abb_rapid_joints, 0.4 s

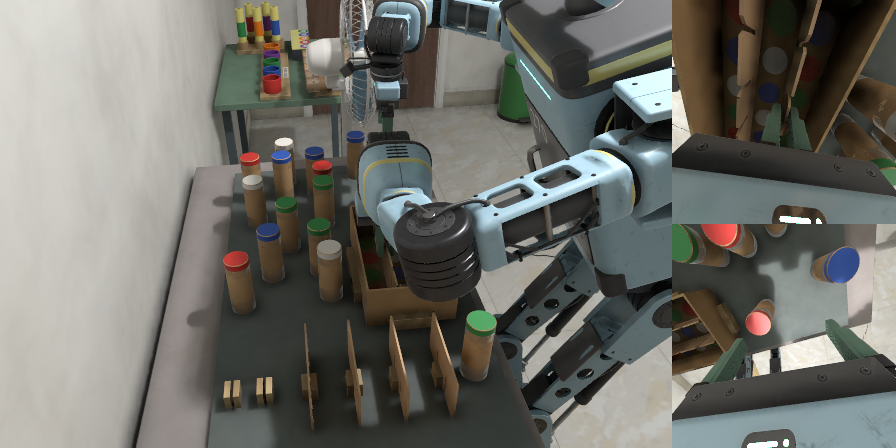R joints 107 59 -84 130 90 -93 71, 376 -244 186, 1 0 -100, 0 -100 0, 110. L joints 98 23 -93 111 -104 87 3, 395 47 79, 0 0 -100, 100 8 0, 10. Torso joints 450. Base. Camera 475 909 752, 1 -81 -58, -100 1 -3
T_ROB_R: MoveAbsJ [107.2,59.4,-83.7,130.1,89.5,-93.3,70.6], vmax, fine, tool0;
T_ROB_R: g_MoveTo 110.0;
T_ROB_L: MoveAbsJ [98.0,22.7,-92.9,110.7,-104.5,87.0,3.5], vmax, fine, tool0;
T_ROB_L: g_MoveTo 10.3;
Set_torso [449.7];
Set_base [0.0,0.0,0.0];

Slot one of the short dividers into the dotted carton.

T_ROB_R: MoveAbsJ [107.5,59.4,-83.5,130.2,89.7,-93.4,70.6], vmax, fine, tool0;
T_ROB_L: MoveAbsJ [99.8,22.7,-93.1,111.2,-102.9,86.9,3.9], vmax, fine, tool0;
T_ROB_L: g_MoveTo 18.2;
Set_torso [448.8];
